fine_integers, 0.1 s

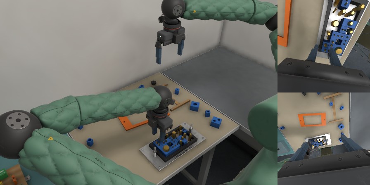R 633 -109 1143, 0 0 -100, 0 -100 0, 110. L 503 52 875, 0 0 -100, -100 0 0, 37. Camera -22 534 1653, 64 -47 -61, -60 -80 -1
63262,-10851,114255,31414,-5,-41,11000,50293,5176,87458,-22203,22200,11,3671

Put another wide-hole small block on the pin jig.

63253,-10840,114259,31406,-7,-23,11000,52775,8243,88371,-22646,21751,34,3671
